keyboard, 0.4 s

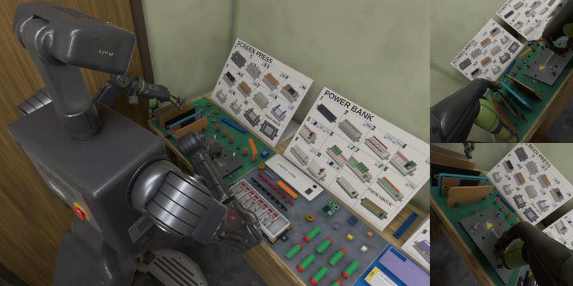R -18 815 700, 3 100 2, 52 -3 85, 3, tips 15 36 124, 23 53 126, 6 55 125, -10 42 56, -22 42 51. L -187 742 894, 13 99 10, -94 15 -31, 96, tips 15 12 123, 23 -106 124, 6 -106 125, -10 -40 66, -21 -39 60. Base. Camera 862, 1 72 70, 100 -1 0

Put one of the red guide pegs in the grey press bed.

R> f10 x3
